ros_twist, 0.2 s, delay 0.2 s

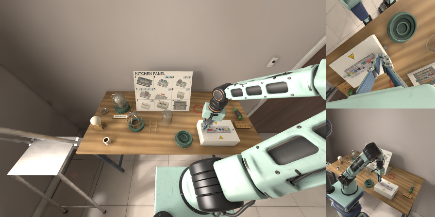R 333 -120 104, 0 -2 -100, 31 95 -2, 7. Base. Head 0 50. Camera -3 135 687, 64 0 -77, 0 -100 0

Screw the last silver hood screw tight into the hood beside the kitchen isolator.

twist: {linear: {x: 0.000, y: 0.000, z: -0.021}, angular: {x: 0.00, y: 0.00, z: 0.00}}
gripper: {position: 0.000}
cmd_vel: {linear: {x: 0.000, y: 0.000}, angular: {z: 0.00}}
head: {pan: 0.00, tilt: 0.00}
